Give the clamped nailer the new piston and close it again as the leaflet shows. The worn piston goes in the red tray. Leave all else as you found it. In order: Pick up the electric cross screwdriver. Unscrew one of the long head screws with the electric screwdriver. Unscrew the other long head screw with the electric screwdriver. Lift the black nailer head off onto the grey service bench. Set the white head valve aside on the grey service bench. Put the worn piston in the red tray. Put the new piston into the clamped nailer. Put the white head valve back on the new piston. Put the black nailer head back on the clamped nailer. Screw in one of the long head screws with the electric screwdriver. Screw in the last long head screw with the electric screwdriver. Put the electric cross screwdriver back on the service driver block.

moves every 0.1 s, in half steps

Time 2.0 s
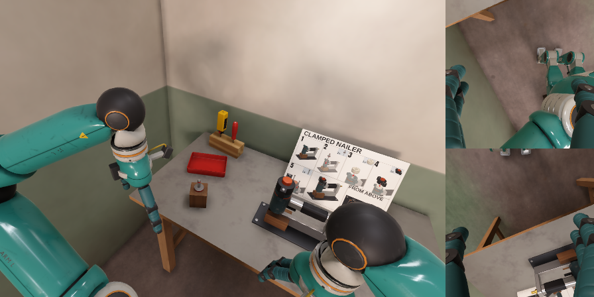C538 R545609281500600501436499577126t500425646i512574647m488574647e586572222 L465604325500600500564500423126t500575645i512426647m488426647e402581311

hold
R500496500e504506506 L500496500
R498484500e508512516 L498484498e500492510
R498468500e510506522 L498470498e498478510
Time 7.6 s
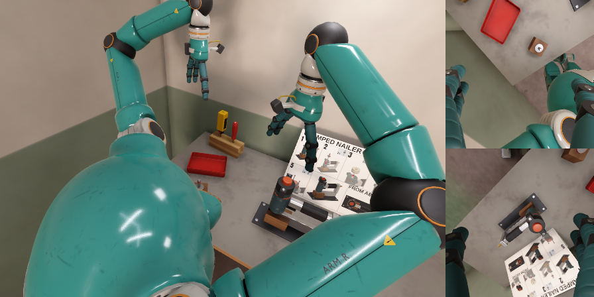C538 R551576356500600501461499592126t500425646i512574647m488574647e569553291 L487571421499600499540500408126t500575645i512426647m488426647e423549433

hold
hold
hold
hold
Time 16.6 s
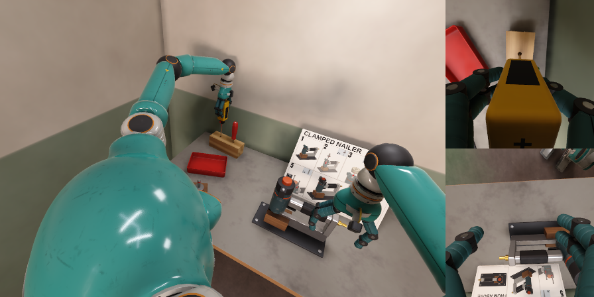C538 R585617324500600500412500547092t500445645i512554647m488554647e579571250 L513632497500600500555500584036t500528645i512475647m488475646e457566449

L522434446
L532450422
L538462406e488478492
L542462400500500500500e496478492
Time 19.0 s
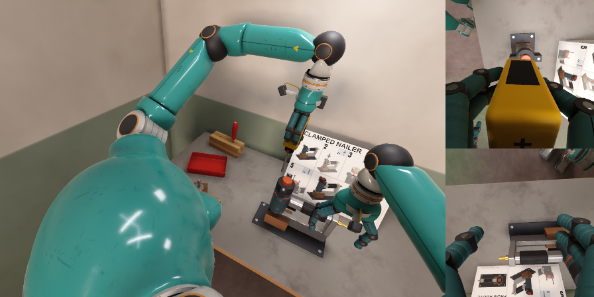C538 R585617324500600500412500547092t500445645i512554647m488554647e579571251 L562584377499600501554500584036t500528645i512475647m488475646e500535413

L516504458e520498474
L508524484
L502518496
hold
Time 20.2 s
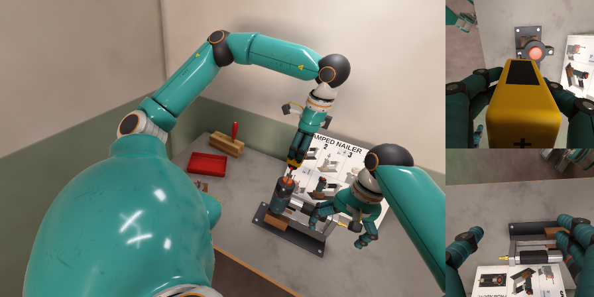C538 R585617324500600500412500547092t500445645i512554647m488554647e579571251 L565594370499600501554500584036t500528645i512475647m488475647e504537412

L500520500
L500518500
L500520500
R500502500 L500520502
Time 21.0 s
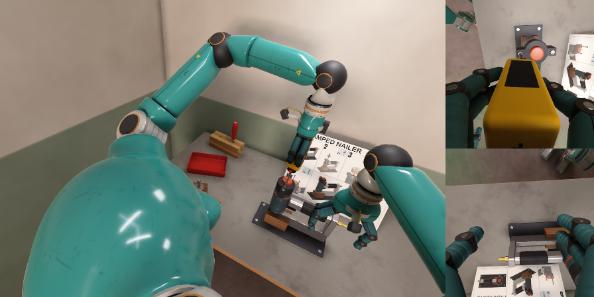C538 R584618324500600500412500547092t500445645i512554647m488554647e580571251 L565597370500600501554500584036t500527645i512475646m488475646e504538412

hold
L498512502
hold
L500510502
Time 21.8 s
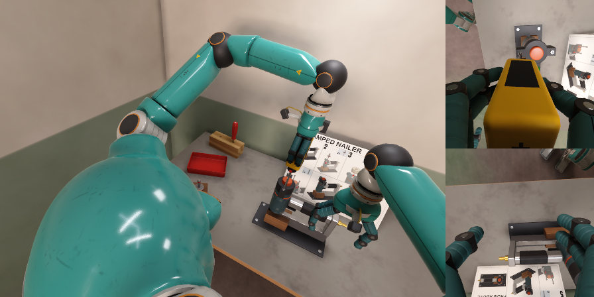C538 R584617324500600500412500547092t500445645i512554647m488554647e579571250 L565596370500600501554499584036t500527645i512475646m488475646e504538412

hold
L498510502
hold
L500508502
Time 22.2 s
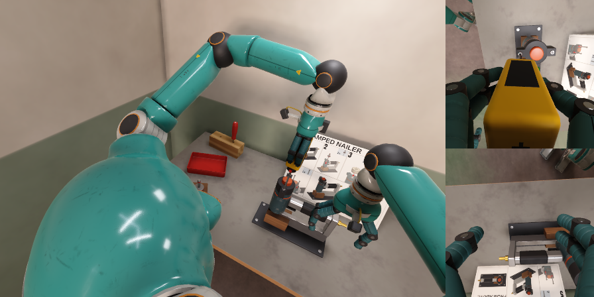C538 R584617324500600500412500547092t500445645i512554647m488554647e579571250 L565596370500600501555499584036t500527645i512475646m488475646e504538412

hold
hold
hold
hold
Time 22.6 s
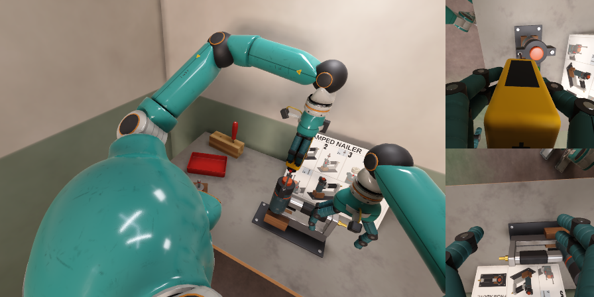C538 R584617324500600500412500547092t500445645i512554647m488554647e579571250 L565596370500600501554500584036t500527645i512475646m488475646e504538412

hold
hold
hold
L498488502
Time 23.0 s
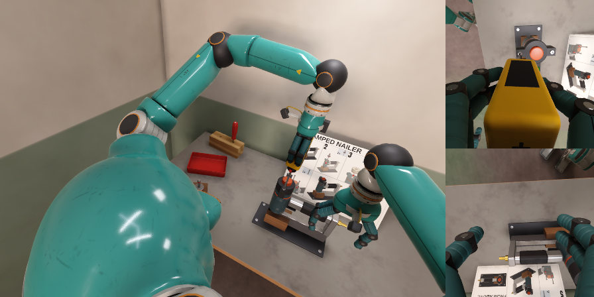C538 R584617324500600500412500547092t500445645i512554647m488554647e579571250 L565596370500600501554499584036t500527645i512475646m488475646e504538412

L498470502
L500458500
L500462498
L500478498
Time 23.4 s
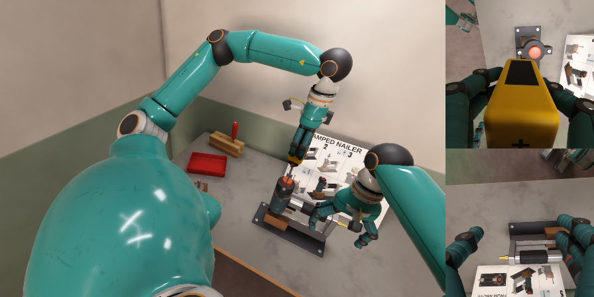C538 R584617324500600500412500547092t500445645i512554647m488554647e579571250 L565589370499600501555500584036t500527645i512474647m488474647e503536411

L500492500
hold
hold
L500514500
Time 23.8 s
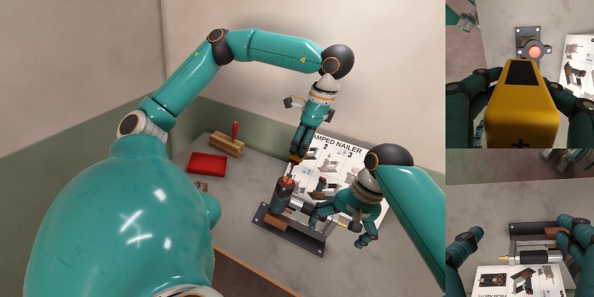C538 R585617324500600500412500547092t500445645i512554647m488554647e579571250 L565588370499600501555500584036t500527645i512474647m488474647e503536411

L502530502498500502500
L502532502
L502524502
L500520500
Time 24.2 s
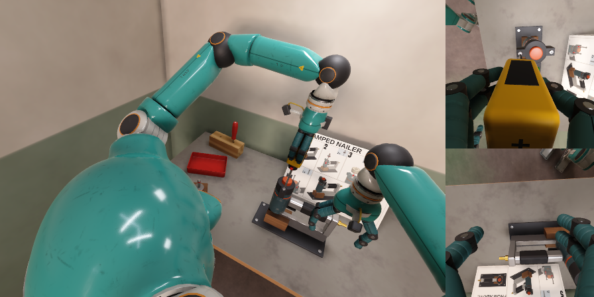C538 R585617324500600500412500547092t500445645i512554647m488554647e579571250 L565594370498600500555501584036t500527645i512474647m488474647e504538412

L500520500
L500518500
L500522500
L500524502
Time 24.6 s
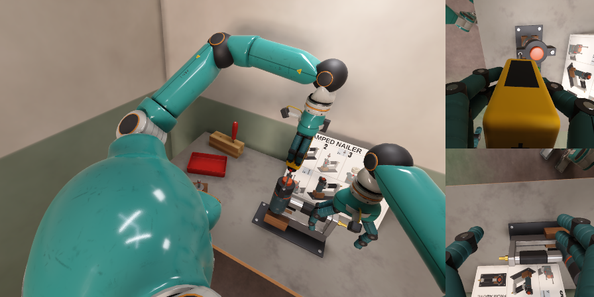C538 R584617324500600500412500547092t500445645i512554647m488554647e579571250 L565596370499600500554500584036t500527645i512474646m488474646e504539413

hold
hold
hold
hold
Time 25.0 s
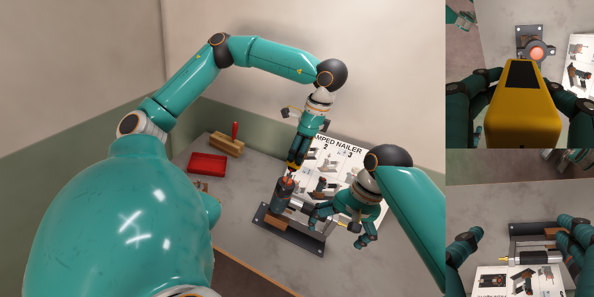C538 R584617324500600500412500547092t500445645i512554647m488554647e579571251 L565596370499600500555500584035t500528645i512475646m488475646e504539413

L500520502
L500516502
hold
hold
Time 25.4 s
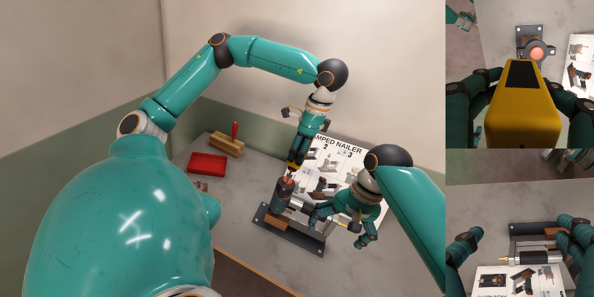C538 R584617324500600500412500547092t500445645i512554647m488554647e580571250 L565596370499600500555501584036t500528645i512475646m488475646e505539413

L500516502
hold
hold
hold
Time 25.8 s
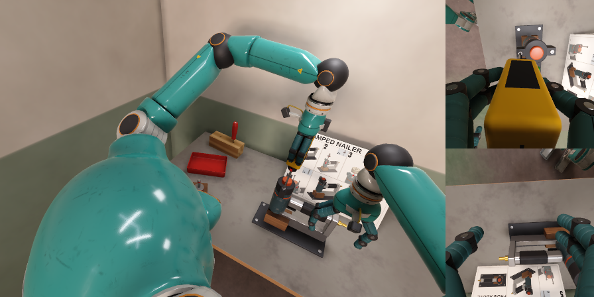C538 R584617324500600500412500547092t500445645i512554647m488554647e579571250 L565595370499600500555501584036t500528645i512475646m488475646e505539412

hold
L500516502
hold
hold
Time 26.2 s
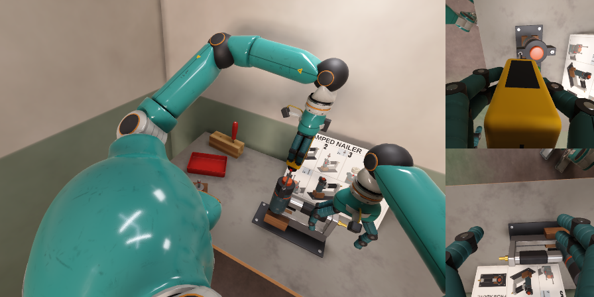C538 R584617324500600500412500547092t500445645i512554647m488554647e579571250 L565595370499600500555501584036t500528645i512475646m488475646e505539412

hold
L500514502
hold
hold
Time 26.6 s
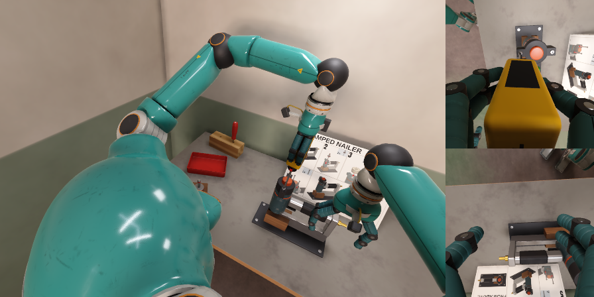C538 R584617324500600500412500547092t500445645i512554647m488554647e579571250 L565595370499600500555501584036t500528645i512475646m488475646e505539412

hold
hold
hold
hold
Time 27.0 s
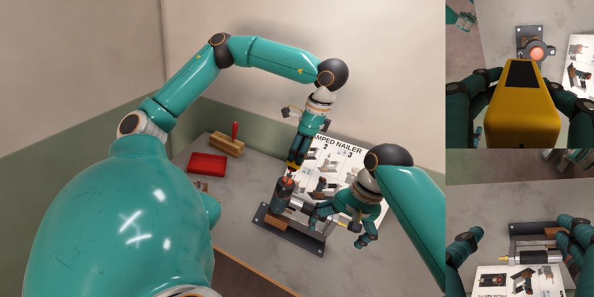C538 R584617324500600500412500547092t500445645i512554647m488554647e579571250 L565595370499600500555501584036t500528645i512475646m488475646e505539412

hold
hold
L500510502
L500492504
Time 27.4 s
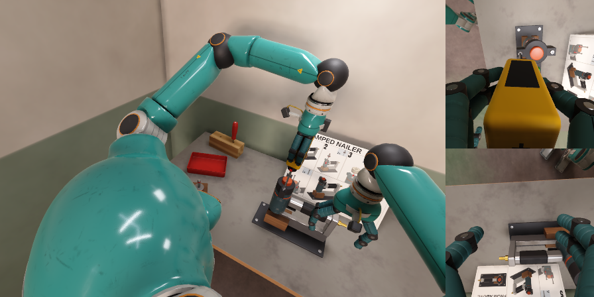C538 R584617324500600500412500547092t500445645i512554647m488554647e579571250 L565595370499600500555501584036t500528645i512475646m488475646e505539412

L502472506
L510458520e494486492
L520460540
L532480564
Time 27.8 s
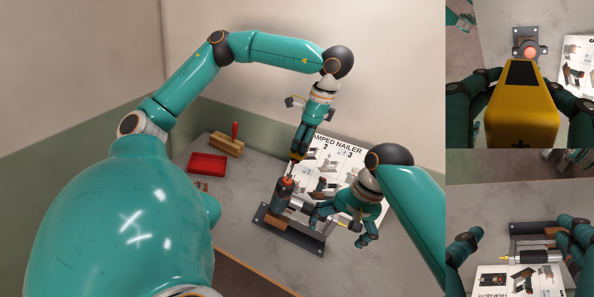C538 R584617324500600500412500547092t500445645i512554647m488554647e579571250 L567588375499600500555501584036t500528645i512475646m488475646e504537412

L540498576
L534504564
L520502542
L508500518
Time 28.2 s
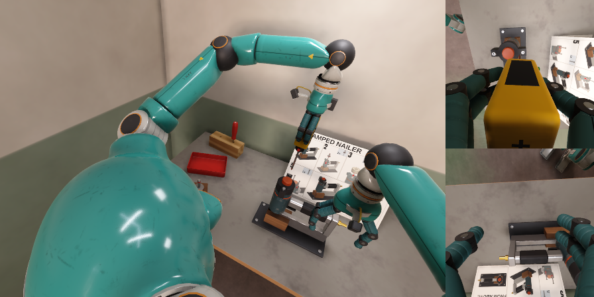C538 R585617324500600500412500547092t500445645i512554647m488554647e579571250 L574589387498600500555501584036t500528645i512475646m488475646e506541413

hold
hold
hold
hold
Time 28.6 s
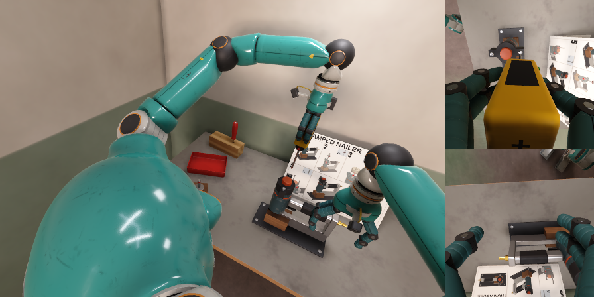C538 R585617324500600500412500547092t500445645i512554647m488554647e579571250 L574589388498600500555501584036t500528645i512475646m488475646e506541413

hold
L500500498
hold
hold
hold
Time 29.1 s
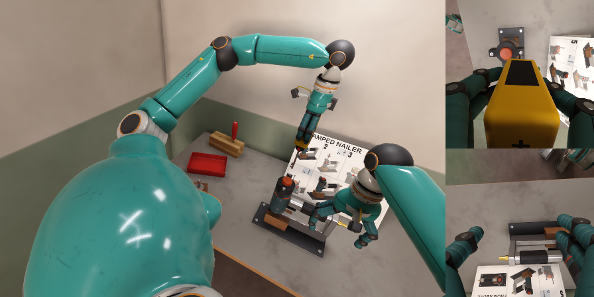C538 R584617324500600500412500547092t500445645i512554647m488554647e579571250 L574589388499600500555501584036t500528645i512475646m488475646e506541413

L502514500
L502528500
L502532500
L502524500
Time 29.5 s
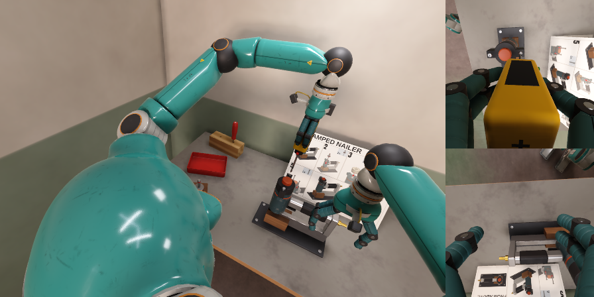C538 R584617324500600500412500547092t500445645i512554647m488554647e579571250 L574593388498600500555501584036t500528645i512475646m488475646e506543415

L500518500
L500518500
L500518500
L500516500
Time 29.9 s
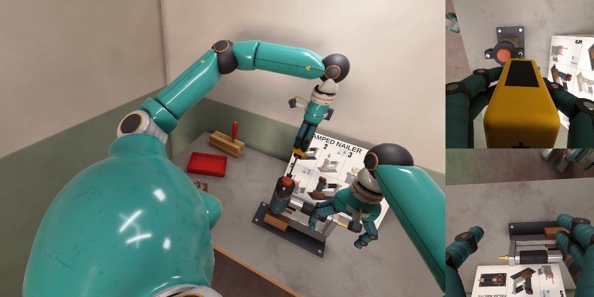C538 R584617324500600500412500547092t500445645i512554647m488554647e579571250 L575597388499600500555501584036t500528645i512475646m488475646e506544415

L500518502
hold
hold
hold
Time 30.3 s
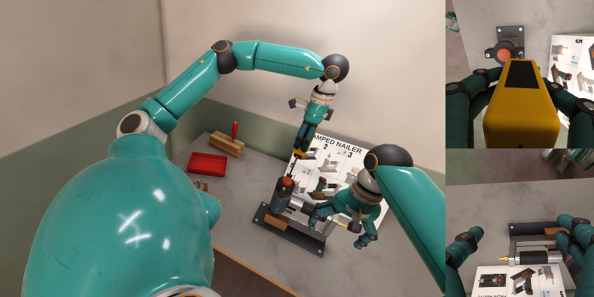C538 R584617324500600500412500547092t500445645i512554647m488554647e579571250 L575597388499600500555500584036t500528645i512475646m488475646e506544416

hold
L500516502
hold
hold
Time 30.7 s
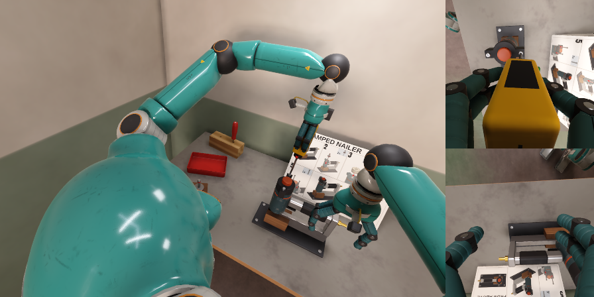C538 R584617324500600500412500547092t500445645i512554647m488554647e579571251 L575597388499600500555500584036t500528645i512475646m488475646e507544415

L498516504
hold
L500516504
hold
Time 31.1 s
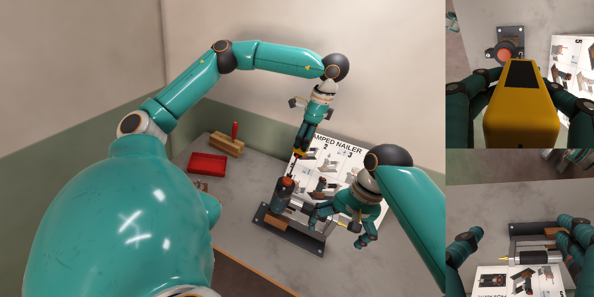C538 R584617324500600500412500547092t500445645i512554647m488554647e579571251 L575596388499600500555500584036t500528645i512475646m488475646e506544416

L500516502
hold
hold
hold
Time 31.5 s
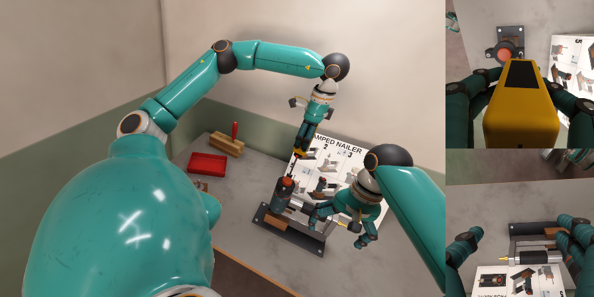C538 R584617324500600500412500547092t500445645i512554647m488554647e579571250 L575596388499600500555500584036t500528645i512475646m488475646e506544415

hold
L500516504
hold
hold
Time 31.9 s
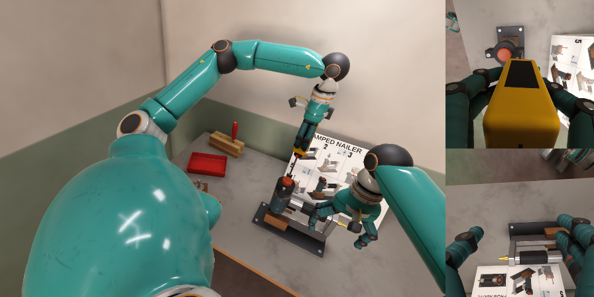C538 R584617324500600500412500547092t500445645i512554647m488554647e579571250 L575596388499600500555500584036t500528645i512475646m488475646e506544415

hold
hold
L500518502
hold
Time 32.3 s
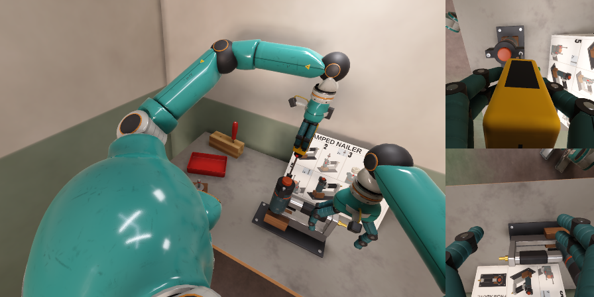C538 R584617324500600500412500547092t500445645i512554647m488554647e579571250 L575596388499600500555500584036t500528645i512475646m488475646e506544415

hold
L500516504
hold
hold
